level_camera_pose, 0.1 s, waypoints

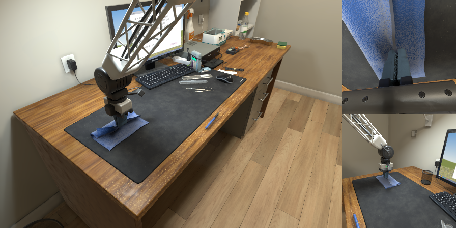R -195 491 628, 0 100 0, 78 0 -62, 3. Camera 542, 0 59 81, 100 0 0
R451623407500600500578500438003

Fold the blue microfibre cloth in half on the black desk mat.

R459624401500600500578500438000
